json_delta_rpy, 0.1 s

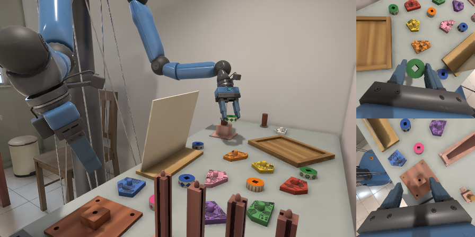R 484 -479 155, 16 33 -93, 90 -44 0, 70. L 609 127 132, 35 -45 -82, -78 -62 0, 46. Base. Camera 854 -765 346, -47 85 -24, 88 48 0

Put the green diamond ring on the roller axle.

{"left": {"position": {"x": -4.3, "y": 11.7, "z": 17.1}, "grip": 0.39}}
